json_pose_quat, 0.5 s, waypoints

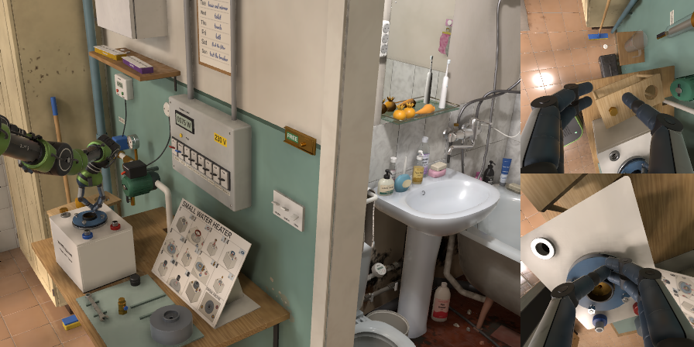R 588 126 239, 0 0 -100, 87 -48 0, 0, tips 0 -4 142, 12 6 146, -12 7 146. L 550 440 321, 31 14 -94, 87 -44 22, 42, tips 0 30 146, 12 -28 146, -12 -29 147. Base. Camera -408 -1610 1207, 68 62 -40, 67 -74 1
{"right": {"position": [0.588, 0.126, 0.239], "rotation": [0.002, 0.861, 0.508, 0.001], "gripper": 0.000, "thumb": [0.000, -0.004, 0.142], "index": [0.012, 0.006, 0.146], "middle": [-0.012, 0.007, 0.146]}, "left": {"position": [0.550, 0.440, 0.321], "rotation": [0.025, 0.831, 0.529, 0.173], "gripper": 0.042, "thumb": [0.000, 0.030, 0.146], "index": [0.012, -0.028, 0.146], "middle": [-0.012, -0.029, 0.147]}, "base": [0.000, 0.000, 0.000]}

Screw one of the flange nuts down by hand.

{"right": {"position": [0.588, 0.126, 0.237], "rotation": [0.001, 1.000, 0.005, 0.000], "thumb": [0.000, 0.009, 0.135], "index": [0.012, -0.007, 0.139], "middle": [-0.012, -0.006, 0.139]}, "left": {"thumb": [0.000, 0.030, 0.145], "index": [0.012, -0.029, 0.146]}}
